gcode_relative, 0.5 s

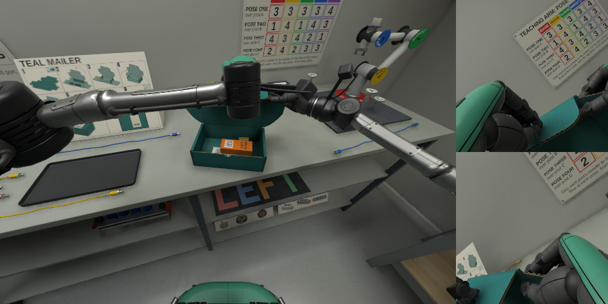R 623 -114 191, 6 98 -18, 100 -5 7, 0, tips 15 38 124, 21 51 126, 4 51 125, -13 50 121, -28 49 109. L 577 -45 233, 62 -3 -78, -78 4 -62, 0, tips 14 -46 123, 21 -52 126, 4 -50 125, -13 -51 122, -28 -53 110. Base. Head 0 36. Camera 162 0 414, 70 0 -71, 0 -100 0

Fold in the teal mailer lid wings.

T1 G91 G1 X3.5 Y-28.9 Z0.0 A-0.4 B2.8 C0.0 S7.4
T1 M100 (thumb) -0.4 -16.0 3.9
T1 M100 (index) 0.4 13.0 2.5
T1 M100 (middle) -0.1 7.8 0.7
T1 M100 (ring) -0.5 8.9 1.1
T1 M100 (little) -0.1 6.0 0.0
T2 G91 G1 X27.1 Y30.6 Z50.5 A-2.4 B17.5 C-1.7 S3.0
T2 M100 (thumb) -2.4 22.2 6.4
T2 M100 (index) 2.0 -16.6 5.1
T2 M100 (middle) -0.6 -12.7 2.5
T2 M100 (ring) 0.0 -7.1 0.0
T2 M100 (little) 0.0 -7.0 0.0
